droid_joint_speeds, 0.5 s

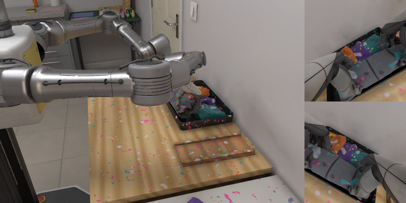R joints 86 41 -84 81 -101 61 -115, 664 -27 852, -27 15 -95, 96 0 -27, 37, tips 14 25 134, 25 78 136, 7 79 136, -11 72 131. L joints 77 52 -82 108 65 -65 83, 663 113 852, -26 -15 -95, -97 0 26, 40, tips 14 -23 134, 25 -78 135, 6 -79 136, -12 -80 131. Torso joints 632. Base. Camera 350 -932 1427, 17 85 -49, 98 -22 -4

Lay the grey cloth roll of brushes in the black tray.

[-0.02, -0.01, -0.02, -0.01, -0.06, -0.05, 0.02, 0.78, 0.000, 0.000, 0.000, 0.000, 0.000, 0.000, 0.000, 0.000, 0.000, 0.000, 0.000, 0.000, -0.04, -0.02, -0.01, -0.03, -0.08, 0.03, 0.03, 0.76, 0.000, 0.000, 0.000, 0.000, 0.000, 0.000, 0.000, 0.000, 0.000, 0.000, 0.000, 0.000, 0.000, 0.000, 0.000, 0.000]
